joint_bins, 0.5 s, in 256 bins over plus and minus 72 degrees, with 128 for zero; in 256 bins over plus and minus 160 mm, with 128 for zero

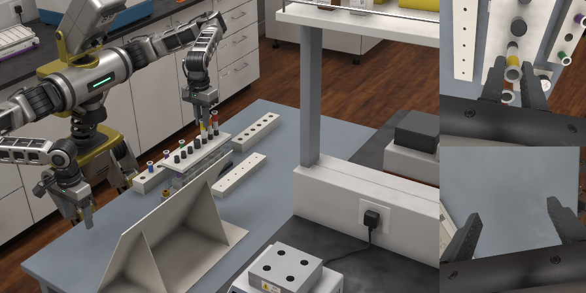R joints 121 78 -122 110 -85 86 -59, 380 -380 121, 0 0 -100, -100 0 0, 80. L joints 114 34 -103 102 -71 86 -25, 425 118 198, 0 0 -100, -100 0 0, 19. Torso joints 414. Base. Camera 1506 -1112 1071, -55 66 -51, 79 60 -7

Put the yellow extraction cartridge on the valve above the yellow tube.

128 128 128 128 128 128 128 187 128 128 128 128 128 129 128 70 128 128 128 128
